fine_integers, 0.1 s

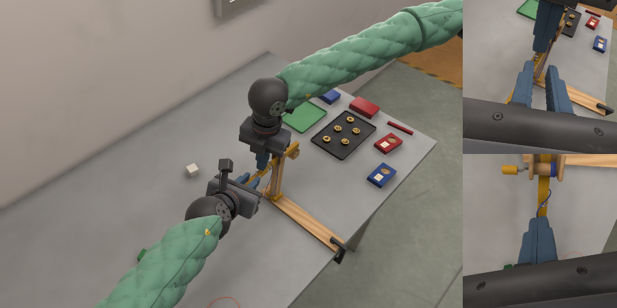R 690 -126 207, -1 4 -100, -98 -20 0, 0. L 674 -63 218, 19 -88 -43, -98 -21 0, 16. Camera 338 392 939, 44 -50 -74, -76 -66 0
68963,-12603,20700,-24209,19680,483,0,67357,-6276,21800,17167,-13871,10829,1582

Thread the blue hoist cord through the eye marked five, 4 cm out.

69059,-12376,20535,-24450,18661,1205,0,67924,-6762,21625,16786,-14016,10678,1582
